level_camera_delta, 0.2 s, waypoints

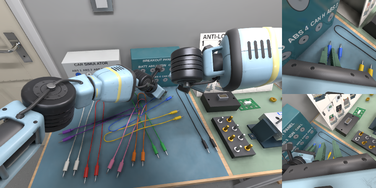R 185 334 375, 39 74 55, 81 0 -58, 23. L 111 493 488, 54 74 40, 59 0 -81, 11. Base. Head 0 46. Camera 513, 0 72 70, 100 0 0

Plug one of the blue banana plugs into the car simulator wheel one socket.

R486482480500508500500 L478471493500500500489 B500500500
